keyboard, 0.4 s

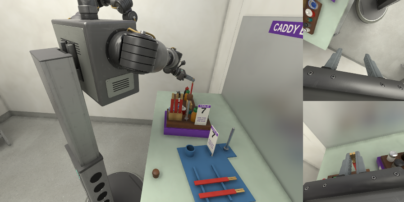R 307 414 1004, 90 42 -8, -9 0 -100, 12. L -134 223 1042, 0 100 0, -97 0 -22, 60. Base. Camera 1507, 0 51 86, 100 0 0

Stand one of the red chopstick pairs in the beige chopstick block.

R> d1 f9 x12
